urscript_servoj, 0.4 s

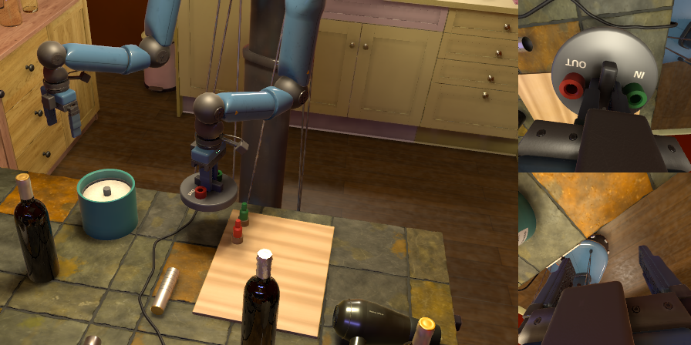R joints 16 8 100 0 -108 -16, 465 -326 186, 0 0 -100, 0 -100 0, 94. L joints -8 -3 111 0 -108 -74, 410 168 175, 0 0 -100, -99 -14 0, 18. Torso joints 795. Base. Camera 1361 919 1072, -69 -43 -58, -56 82 5
servoj([0.2792, 0.1393, 1.7511, -0.0002, -1.8905, -0.2768]) # right
rq_move(0) # right
servoj([-0.1455, -0.0457, 1.9340, -0.0033, -1.8899, -1.2832]) # left
rq_move(207) # left
set_torso([0.795])
set_base([0.000, 0.000, 0.0000])

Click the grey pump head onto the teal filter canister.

servoj([-0.2784, 0.0696, 1.8304, 0.0048, -1.8970, -1.4468]) # left
rq_move(255) # left
set_base([0.000, 0.000, 0.0002])
